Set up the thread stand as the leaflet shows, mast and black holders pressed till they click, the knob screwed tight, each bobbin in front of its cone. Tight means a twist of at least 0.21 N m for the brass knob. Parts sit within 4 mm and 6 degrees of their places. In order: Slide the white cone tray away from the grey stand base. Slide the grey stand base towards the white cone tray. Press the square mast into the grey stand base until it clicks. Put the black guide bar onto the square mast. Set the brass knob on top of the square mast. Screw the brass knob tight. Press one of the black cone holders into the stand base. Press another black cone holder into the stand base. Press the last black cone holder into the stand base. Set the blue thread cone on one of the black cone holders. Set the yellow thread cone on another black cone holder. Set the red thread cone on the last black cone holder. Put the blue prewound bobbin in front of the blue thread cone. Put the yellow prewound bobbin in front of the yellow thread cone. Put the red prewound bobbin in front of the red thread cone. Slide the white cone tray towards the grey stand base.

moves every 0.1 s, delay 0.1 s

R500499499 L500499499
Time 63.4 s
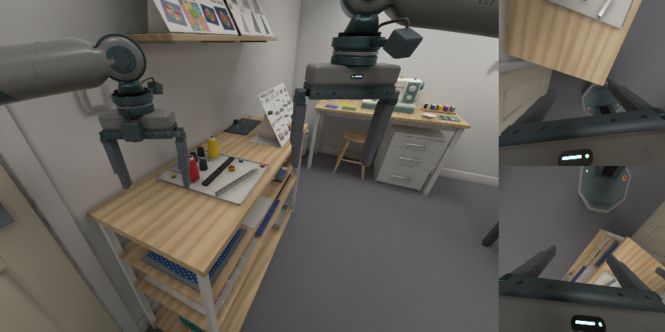C531 R540551340500600500400500498128e616500305 L446573352500600500600500502128e375518308 E498531

R500497499 L500497499
R500493499e499494502 L500493499e501494502
R500485499e499487502 L500485499e501487502
R500477498e499479502 L500477498e501479501
R500470498e499474501 L500470498e502474501
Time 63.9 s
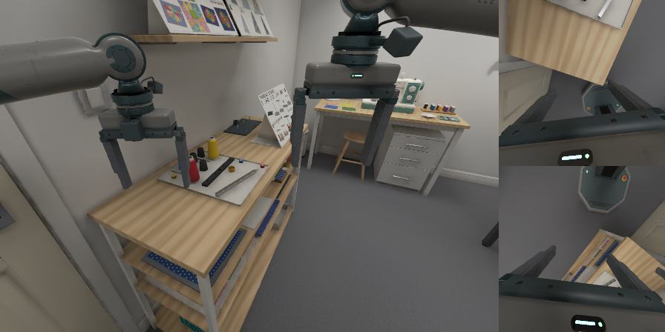C531 R540551340500600500400500498128e615499305 L446573352500600500600500502128e375518307 E498531

R500467498e498472501 L500466498e502471501
R500466499e498471501 L501466499e502471501
R500468499e498472501 L501468499e502472502
R501471499e499474502 L501472499e501473502
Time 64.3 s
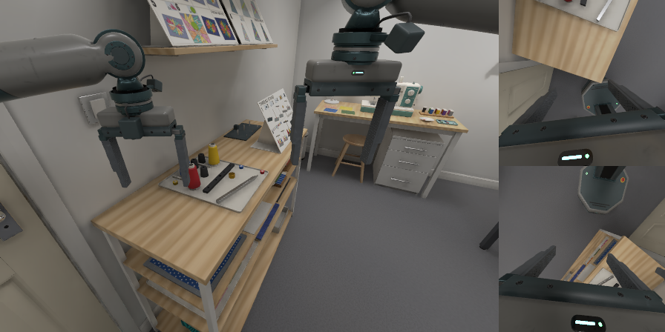C531 R540550340500600500400500498128e615499305 L446572352500600500600500502128e375518307 E498531

R501471499e499473502 L500471499e501473502
R501471499e499473502 L500471499e501472502
R500471498e499472502 L500471499e501473502
R500471498e499472502 L500471499e501472502
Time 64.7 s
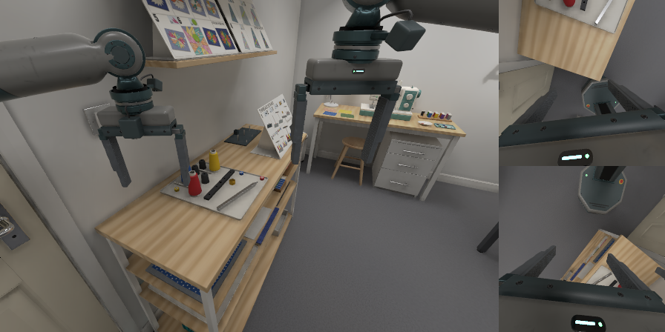C531 R540550340500600500400500498128e615499305 L446572352500600500600500502128e375518307 E498531

R500470498e499472502 L500470499e501472502
R500470499e499472502 L500469499e501471501
R500470499e499472502 L500470499e501472501
R500474499e500473502 L500474498e501473502
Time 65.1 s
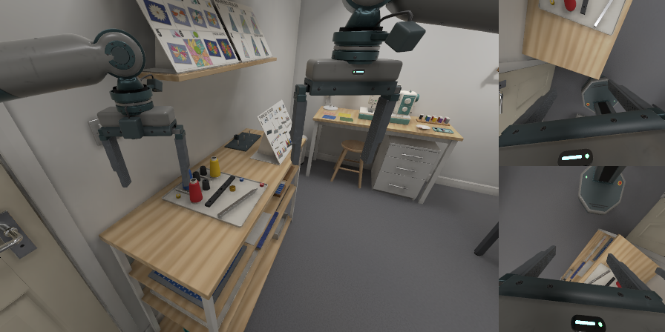C531 R540550340500600500400500498128e615499305 L446572352500600500600500502128e375518307 E498531

R500480499e500478502 L500480498e500478502
hold
hold
hold
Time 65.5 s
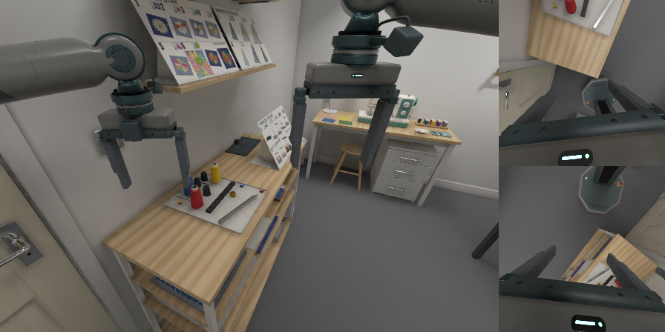C531 R540551340500600500400500498128e615499305 L446573352500600500600500502128e375518307 E498531

hold
hold
hold
B500499501
B502496503
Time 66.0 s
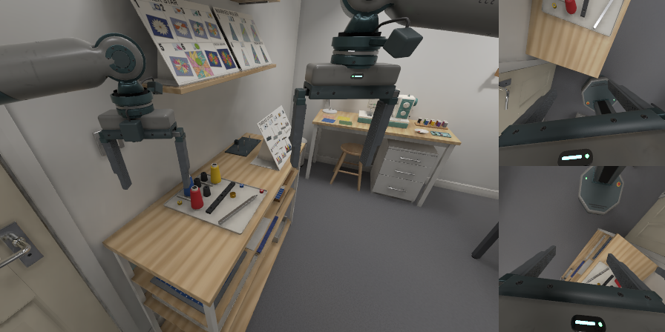C531 R540551340500600500400500498128e615499305 L446573352500600500600500502128e375518307 E498531

B504492506
L502499500 B506487510
B508482513
B510477516
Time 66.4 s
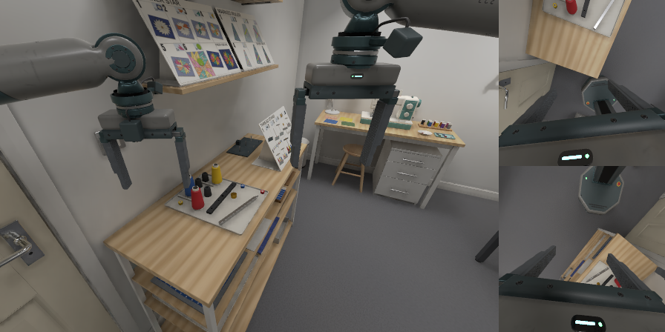C531 R540551340500600500400500498128e616499306 L446573352500600500600500502128e375518308 E498531

B512473519
B514469523
B517466526
B519462529
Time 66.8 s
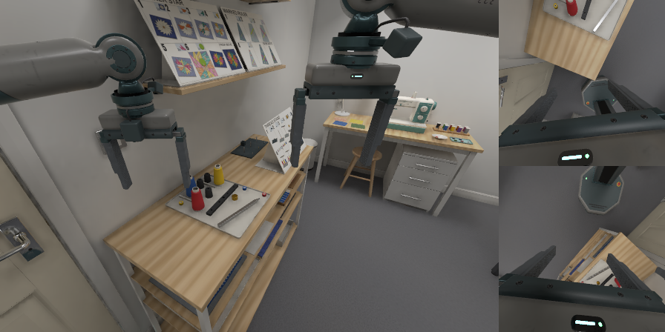C531 R540551340500600500400500498128e616499306 L446573352500600500600500502128e375518308 E498531

B520458531
B521454534
B523451537
B525448539
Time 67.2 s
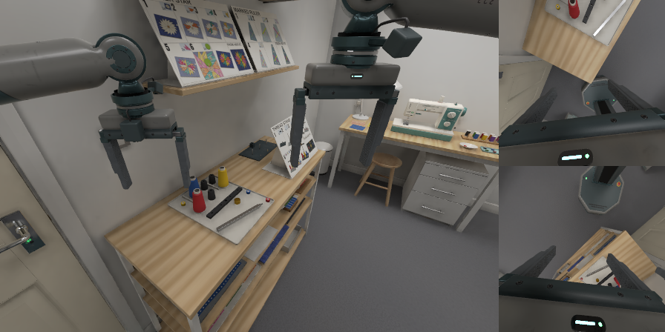C531 R540551340500600500400500498128e617499308 L446573352500600500600500502128e377518307 E498531

B527445541
B528442543
B530440545
B531438547
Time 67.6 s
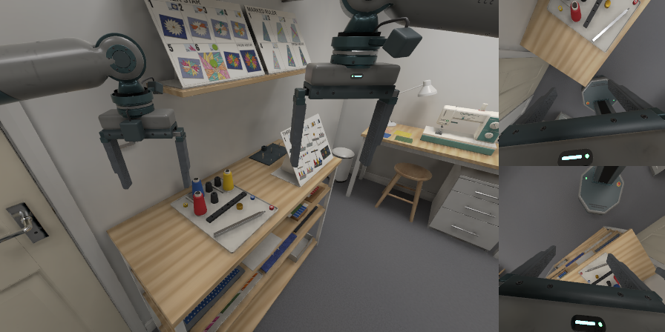C531 R540551341500600500400500498128e616499306 L446573352500600500600500502128e375518308 E498531

B532436548
B532435549
B533434550
B533433551
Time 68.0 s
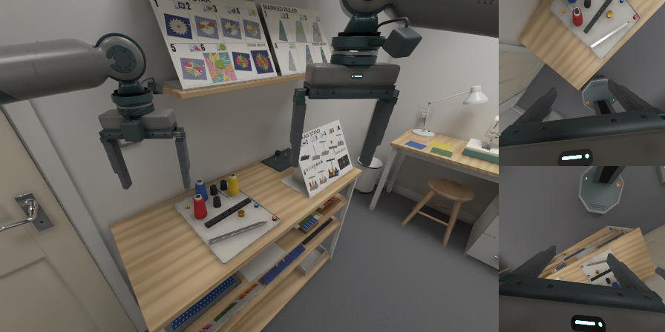C531 R540551340500600500400500498128e615499306 L446573352500600500600500502128e375518308 E498531

B534432552
B534431552
B534431552
B534431552
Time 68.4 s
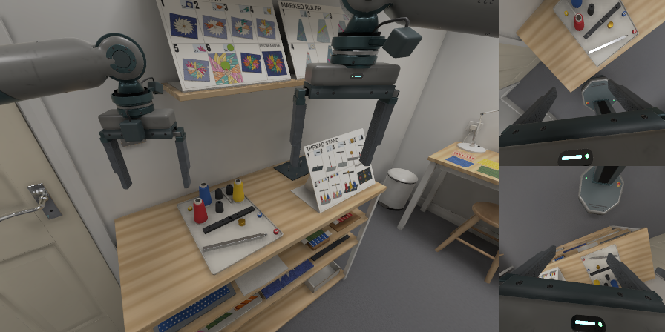C531 R540551340500600500400500498128e615499306 L446573352500600500600500502128e375518308 E498531

B534432551
B534433550
B533434550
B532435549
